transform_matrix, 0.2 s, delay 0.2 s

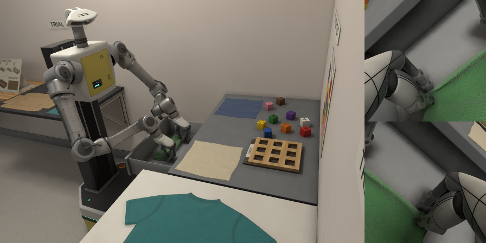R 541 -80 670, -11 -1 -99, 99 9 -11, 3, tips 16 38 135, 24 56 136, 8 58 137, -11 52 132. L 543 100 670, -11 1 -99, -99 8 11, 2, tips 16 -39 135, 25 -55 136, 10 -58 137, -11 -52 132. Base. Camera 1200 -1124 1528, -41 78 -47, 91 41 -11
right matrix: -0.093 0.989 -0.114 0.541 0.996 0.093 -0.008 -0.080 0.003 -0.114 -0.993 0.670; gripper: 0.003; thumb: 0.016 0.038 0.135; index: 0.024 0.056 0.136; middle: 0.008 0.058 0.137; ring: -0.011 0.052 0.132
left matrix: -0.084 -0.990 -0.114 0.543 -0.996 0.084 0.009 0.100 0.001 0.115 -0.993 0.670; gripper: 0.002; thumb: 0.016 -0.039 0.135; index: 0.025 -0.055 0.136; middle: 0.010 -0.058 0.137; ring: -0.011 -0.052 0.132
base: 0.000 0.000 0.000

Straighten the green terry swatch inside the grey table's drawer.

right matrix: -0.092 0.989 -0.114 0.539 0.996 0.092 -0.009 -0.081 0.002 -0.114 -0.993 0.673; gripper: 0.000; thumb: 0.022 0.079 0.114; index: 0.020 0.034 0.125; middle: 0.006 0.044 0.129; ring: -0.011 0.051 0.132
left matrix: -0.085 -0.990 -0.113 0.539 -0.996 0.085 0.009 0.101 0.001 0.113 -0.994 0.673; gripper: 0.000; thumb: 0.022 -0.079 0.115; index: 0.019 -0.032 0.125; middle: 0.005 -0.043 0.129
